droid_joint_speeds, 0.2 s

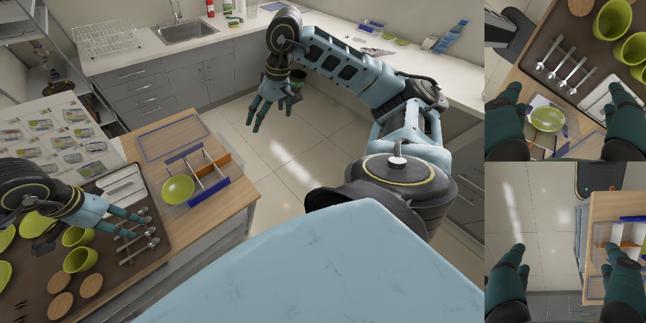R joints 62 75 -45 118 -88 109 130, 399 -331 231, 0 0 -100, 0 100 0, 112, tips 19 -66 131, 19 66 131, -19 66 131, -19 -66 131. L joints 77 58 -80 125 -97 92 106, 391 184 134, 1 -1 -100, 77 64 1, 112, tips 19 70 129, 19 -70 129, -19 -70 129, -19 70 129. Torso joints 710. Base. Camera 113 -40 578, 46 -31 -83, -55 -83 0

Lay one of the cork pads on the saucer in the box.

[0.00, 0.00, 0.00, -0.01, 0.00, 0.00, 0.00, 0.00, 0.000, 0.000, 0.000, 0.000, 0.000, 0.000, 0.000, 0.000, 0.000, 0.000, 0.000, 0.000, -0.23, 0.99, 0.03, 0.32, -0.05, -0.23, 0.35, 0.00, 0.000, 0.000, 0.000, 0.000, 0.000, 0.000, 0.000, 0.000, 0.000, 0.000, 0.000, 0.000, 0.000, 0.000, 0.000, 0.00]
